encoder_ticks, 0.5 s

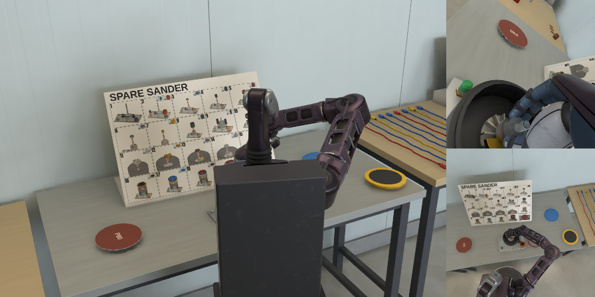R joints 118 35 -119 108 133 -41 -40, 436 -11 150, 0 -1 -100, 0 100 -1, 17, tips 12 24 104, 20 53 105, 5 55 105, -8 33 50, -17 33 45. Torso joints 595. Base. Camera -1098 161 952, 91 -6 -42, -8 -100 -4
3391,2450,691,3273,3556,1577,1591,17,12,24,104,20,53,105,5,55,105,-8,33,50,-17,33,45,595,0,0,2048

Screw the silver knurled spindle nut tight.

3617,2341,425,3422,3335,1888,2166,3,17,52,92,17,35,98,4,37,96,-8,34,48,-17,34,44,595,0,0,2048
